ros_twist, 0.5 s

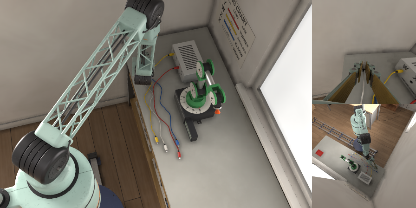R 725 -553 83, 80 -22 -56, -28 -96 -1, 13. Base. Camera -437 -209 1718, 44 -17 -88, -28 -96 5

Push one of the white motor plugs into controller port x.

twist: {linear: {x: -0.039, y: -0.050, z: 0.015}, angular: {x: 0.00, y: 0.00, z: -0.71}}
gripper: {position: 0.000}
cmd_vel: {linear: {x: 0.000, y: 0.000}, angular: {z: 0.000}}
